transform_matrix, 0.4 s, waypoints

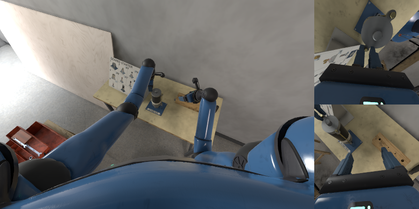R 524 -233 292, 56 22 -80, 40 -92 2, 80. L 645 4 241, 0 0 -100, -99 13 0, 17. Base. Camera 98 -5 922, 51 -4 -86, -7 -100 0
right matrix: 0.726 0.401 0.559 0.524 0.333 -0.916 0.224 -0.233 0.601 0.023 -0.799 0.292; gripper: 0.080
left matrix: -0.128 -0.992 -0.004 0.645 -0.992 0.128 0.000 0.004 0.001 0.004 -1.000 0.241; gripper: 0.017
base: 0.000 0.000 0.000

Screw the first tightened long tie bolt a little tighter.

left matrix: -0.836 -0.549 0.000 0.645 -0.549 0.836 0.000 0.004 0.000 0.000 -1.000 0.240; gripper: 0.000
